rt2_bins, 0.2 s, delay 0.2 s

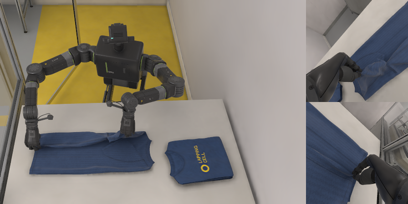R 676 -327 833, -7 -2 -100, 96 25 -7, 0, tips 14 40 125, 22 49 125, 8 50 127, -13 47 121, -28 49 110. L 570 148 979, -32 -3 -95, -94 -8 32, 0, tips 13 -41 125, 22 -50 126, 1 -50 126, -13 -47 122, -28 -49 109. Base. Camera 1600 350 2465, -65 -4 -76, -15 99 8

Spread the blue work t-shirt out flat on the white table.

0 130 127 128 129 130 128 254 128 128 128 128 128 128 128 128 128 128 128 128 128 128 128 141 131 116 128 134 128 254 128 128 128 128 128 128 128 128 128 128 128 128 128 128 128 128 128 128
